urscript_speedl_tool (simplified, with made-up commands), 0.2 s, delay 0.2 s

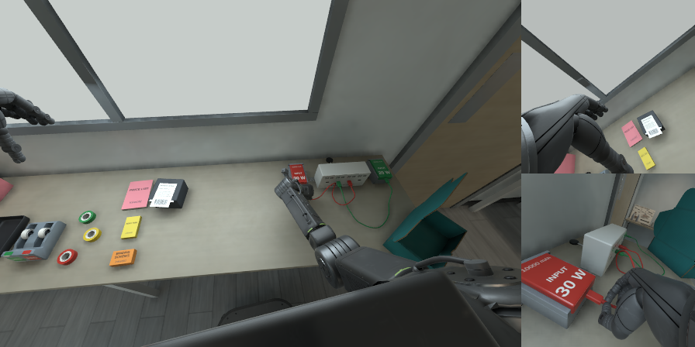R 184 732 468, -3 92 40, 100 0 8, 0, tips 15 32 90, 16 44 92, 5 37 56, -8 34 50, -18 34 45. L -403 232 263, 0 100 0, 21 0 -98, 81, tips 13 10 103, 18 -89 104, 3 -90 105, -11 -90 102, -24 -88 86. Base. Head -12 52. Camera 772, 0 79 61, 100 0 0

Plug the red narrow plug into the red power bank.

right: speedl(in_tool([0.011, -0.003, 0.006, 0.00, 0.00, 0.00]), a=5)
right: rq_move(255)
right: set_thumb([0.005, 0.019, -0.029])
right: set_index([0.005, -0.018, -0.032])
right: set_middle([0.000, 0.003, -0.007])
right: set_ring([0.000, 0.000, 0.000])
right: set_little([-0.002, 0.005, -0.004])
left: speedl(in_tool([0.000, 0.000, 0.000, 0.00, 0.00, 0.00]), a=5)
left: rq_move(0)
left: set_thumb([0.000, 0.000, 0.000])
left: set_index([0.000, 0.000, 0.000])
left: set_middle([0.000, 0.000, 0.000])
left: set_ring([0.000, 0.000, 0.000])
left: set_little([0.000, 0.000, 0.000])
set_base([-0.002, 0.000, 0.00])
set_head([0.00, 0.00])
